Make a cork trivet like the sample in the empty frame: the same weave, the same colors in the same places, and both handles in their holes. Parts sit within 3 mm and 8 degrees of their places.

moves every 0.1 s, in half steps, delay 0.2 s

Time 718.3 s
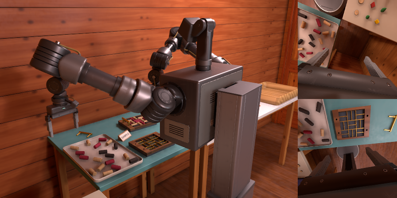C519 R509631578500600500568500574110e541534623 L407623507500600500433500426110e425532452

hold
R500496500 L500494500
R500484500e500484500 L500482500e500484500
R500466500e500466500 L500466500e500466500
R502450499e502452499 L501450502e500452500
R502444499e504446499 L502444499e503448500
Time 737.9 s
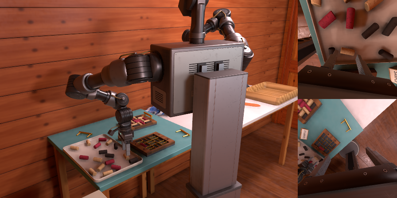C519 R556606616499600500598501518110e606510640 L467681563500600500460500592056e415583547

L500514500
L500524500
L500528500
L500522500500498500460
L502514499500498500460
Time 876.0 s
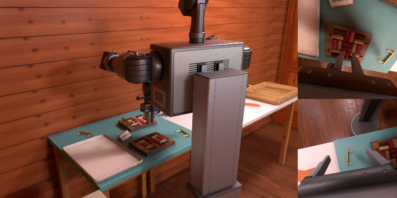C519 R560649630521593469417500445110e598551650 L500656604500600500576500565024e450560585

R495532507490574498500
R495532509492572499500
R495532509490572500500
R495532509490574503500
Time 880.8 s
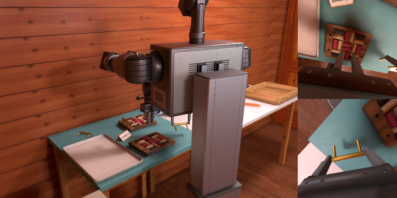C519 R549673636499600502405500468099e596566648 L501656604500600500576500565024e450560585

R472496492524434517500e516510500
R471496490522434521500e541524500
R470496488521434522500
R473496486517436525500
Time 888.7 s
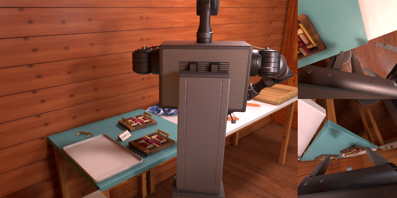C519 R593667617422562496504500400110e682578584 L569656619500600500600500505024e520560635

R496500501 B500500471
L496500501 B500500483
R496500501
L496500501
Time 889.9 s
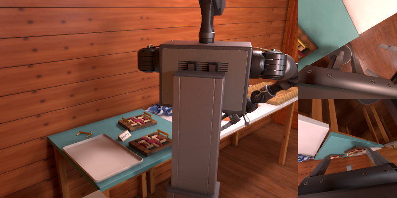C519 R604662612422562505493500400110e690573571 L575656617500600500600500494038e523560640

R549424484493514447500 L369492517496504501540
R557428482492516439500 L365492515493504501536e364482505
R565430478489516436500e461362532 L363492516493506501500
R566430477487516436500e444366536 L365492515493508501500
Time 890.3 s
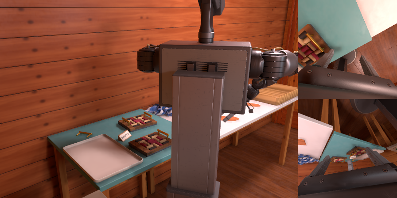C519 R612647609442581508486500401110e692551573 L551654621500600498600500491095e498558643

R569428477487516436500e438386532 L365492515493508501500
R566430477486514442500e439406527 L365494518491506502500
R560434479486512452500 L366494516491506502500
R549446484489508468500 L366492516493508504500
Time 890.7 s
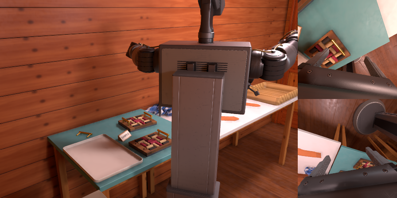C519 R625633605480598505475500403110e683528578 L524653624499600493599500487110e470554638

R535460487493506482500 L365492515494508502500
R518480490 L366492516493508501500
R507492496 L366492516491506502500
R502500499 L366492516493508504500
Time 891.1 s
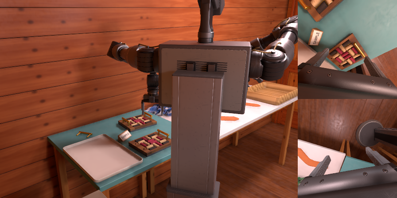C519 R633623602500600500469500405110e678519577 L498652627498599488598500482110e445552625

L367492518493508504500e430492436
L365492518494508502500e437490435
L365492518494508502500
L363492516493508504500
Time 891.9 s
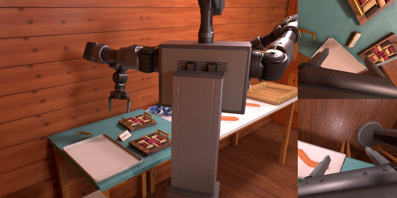C519 R633623601500600500469500405110e678519578 L444648634494597478596500472110e423551603

Re502500499 L365492518495506504500e505496506
L367492518495506504500
L368492522
L381492519498504504500
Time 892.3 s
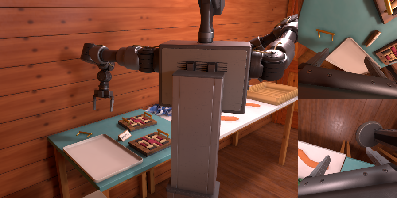C519 R633623601500600500469500405110e678519577 L418647637492596474595499468110e423551603

L399494518
L425500515
L449506510
L477508506
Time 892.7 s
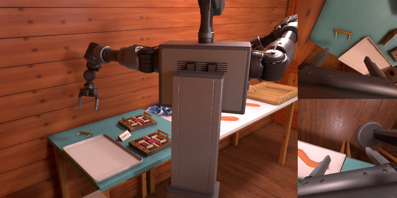C519 R633623602500600500469500405110e678519577 L395646640491596473594499467110e429554611

L493508504
hold
hold
L500500500
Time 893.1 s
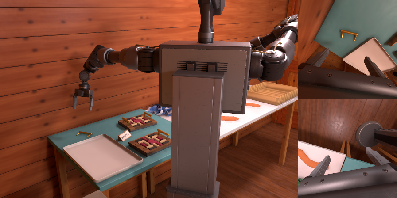C519 R633623602500600500469500405110e678519577 L391647641490596473594500466110e431557613

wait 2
R500502500 L500504500
R500512500e497510500 L502512499e500518500
R500528500e497524500 L502526499e500532500
R502542499e498540501 L500540500e500544500
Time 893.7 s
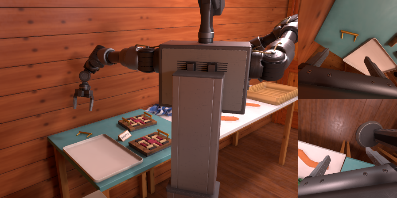C519 R633623602500600500469500405110e678519578 L391648641490596473594500466110e432558614

R500552500e500550503 L500552500e503550503
R500554500e500552503 L500554500e503552503
R500552500e500552503 L500552500e501550502
R500542500e500544500 L500542500e500544500
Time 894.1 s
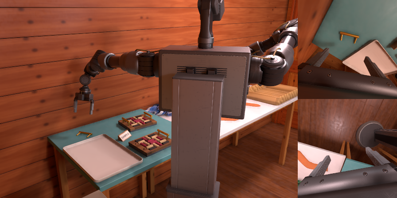C519 R633632601500600500469500405110e678528578 L391657641490596473594500466110e432568614

R502542499e500542500 L500540500e500542500
R502542499e500542500 L500542500e500542500
R500544500e500544500 L500544500e500542500
R500542500e500544500 L500542500e499544498
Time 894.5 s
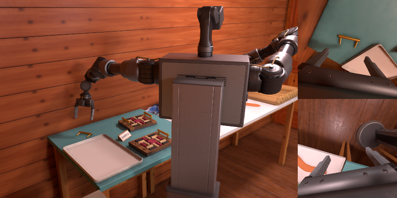C519 R634641601500600500469500405110e678537578 L391666641490596473594500466110e432576614

R500542500e500544500 L500542500e499544498
R500542500e500544500 L500544500e500544500
R500544500e498544501 L502544499e500544500
R500540500e499540498 L502538499e499540498
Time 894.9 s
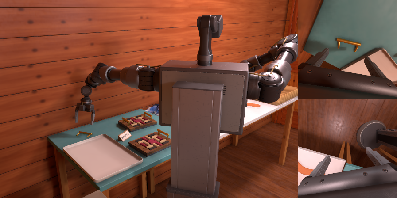C519 R633649602500600500469500405110e678546578 L391674641490596473594500466110e432585614

R502528499e499532496 L500526500e495532497
L500514500
hold
hold
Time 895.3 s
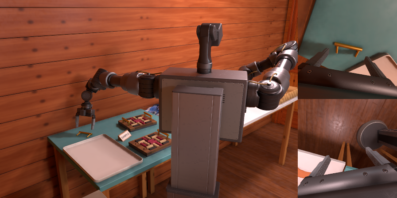C519 R633656602500600500469500405110e678552577 L391681641490596473594500466110e431591613

hold
hold
R500502500
L502504499
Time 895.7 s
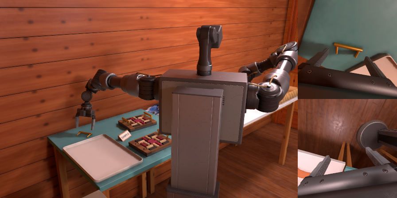C519 R634656601500600500469500405110e678552577 L391681641490596473594500466110e431591613

L500514497
R500500500 L501522494
L501526494
L500526497
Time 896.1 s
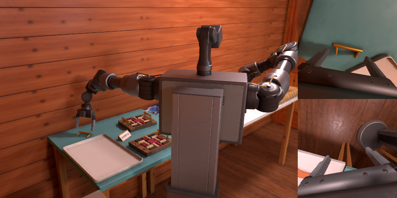C519 R634656601500600500469500405110e678552577 L391684640490596473594500466110e432593613

L500526497
L500524500
L500520500
L501512502
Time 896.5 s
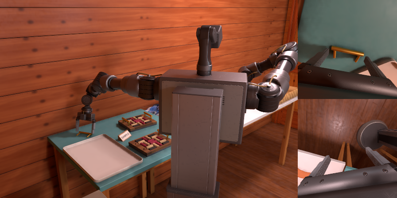C519 R633656602500600500469500405110e678552578 L391689640490596473594500466110e432596614

hold
L500500500
hold
L500500500500500500460
L500500500500500500460
L500500500500500500460
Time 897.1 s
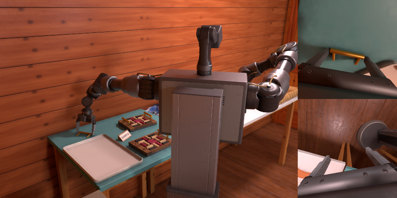C519 R633656601500600500469500405110e678552578 L391690640490596473594500466110e433597614

L500500500500500500460
L500500500500500500490
L502500499500500500490
L502492499500500500490
L500478500
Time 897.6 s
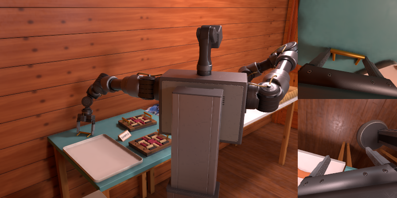C519 R633656601500600500469500405110e678552578 L391690640490596473594500466099e433597614

L499472498
hold
L502492499
hold
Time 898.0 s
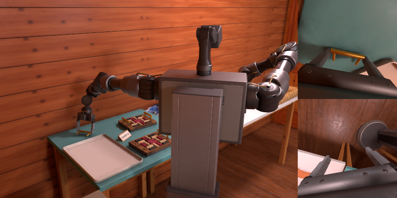C519 R633656602500600500469500405110e678552578 L391687640490596473594500466099e432594613

hold
hold
hold
hold
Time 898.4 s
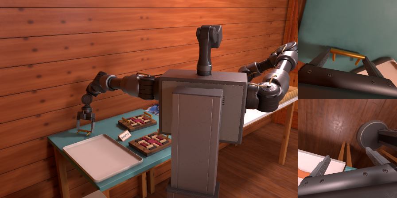C519 R633656602500600500469500405110e678552578 L391687640490596473594500466099e432594614

hold
R500496500 L500494500
R500486500e498486501 L500482500e501488502
R502468499e498468501 L500466497e501472502
R502452499e498452501 L500450497e500454500
R500442497e499446498 L500440497e499444498
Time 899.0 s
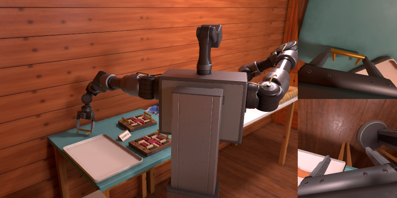C519 R633653602500600500469500405110e678549577 L391683640490596473594500466099e432592614

R500436497e499440496 L502434499e496438498
R502444499e500446497 L502442499e500444500
R500450500e500450500 L500448500e501448502
R500456500e500456503 L500454500e503454503
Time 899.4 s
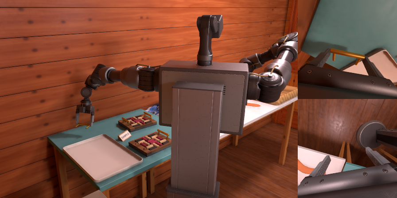C519 R633641601500600500469500405110e678537577 L391671640490596473594500466099e431580613

R500462500e498460504 L501462502e505458503
R502478499e498474504 L502476499e503474503
R502492499e500490503 L502490499e498490501
hold
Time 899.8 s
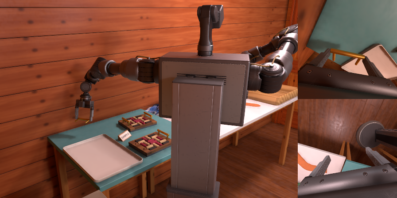C519 R633634601500600500469500405110e678530578 L391664640490596473594500466099e432573614

hold
hold
hold
R502498499
R502488499e498488501 L500486500e501488502
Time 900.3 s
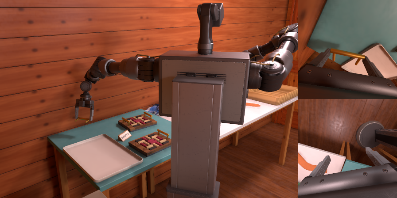C519 R633634602500600500469500405110e678530578 L391664640490596473594500466099e432573613

R500472500e498472501 L500468500e501470502
R500456500e498456501 L500454500e501454502
R502450499e498452501 L502450499e501450502
R502454499e500456500 L502454499e501456502
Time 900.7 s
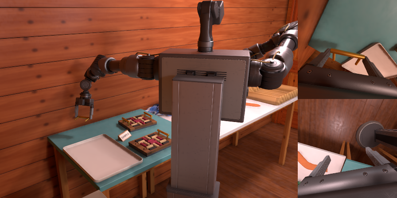C519 R633629602500600500469500405110e678525578 L391659640490596473594500466099e432568614

R502470499e498470501 L502466499e497470500
Re498488501 Le497486500
hold
hold
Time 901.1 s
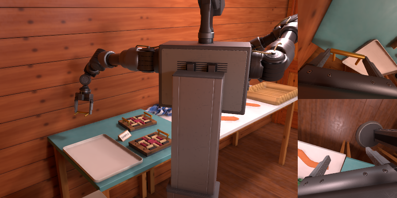C519 R634623601500600500469500405110e678518578 L391653640490596473594500466099e432561613

R500498500
hold
L503498497
L515504490
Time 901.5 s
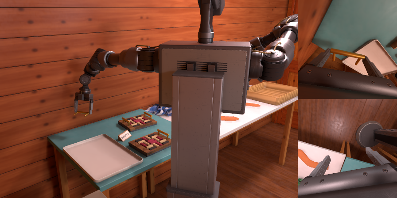C519 R633623602500600500469500405110e678518578 L391653640490596473594500466099e432561613

L535514479502500499500
L560522469509504495500
L575526462519506492500
L587528458533512486500
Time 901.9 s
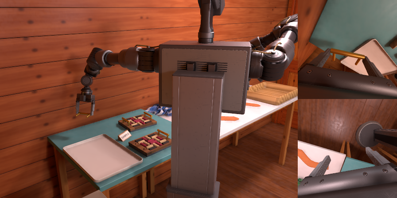C519 R633623602500600500469500405110e678518578 L397656637490596474594500465099e425558606

L594528457543516480500
L604528454549518475500
L613528449556520470500
L621526443559522465500
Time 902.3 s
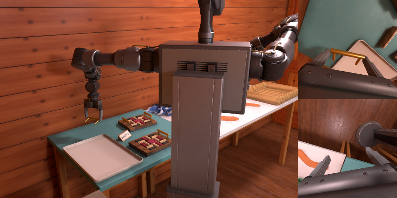C519 R633623601500600500469500405110e678518578 L415662629499600501590501456099e411555579

L626520436561524461500e480498374
L614512440555522463500e489508401
L583506456540516473500
L553504470526512481500e499506480
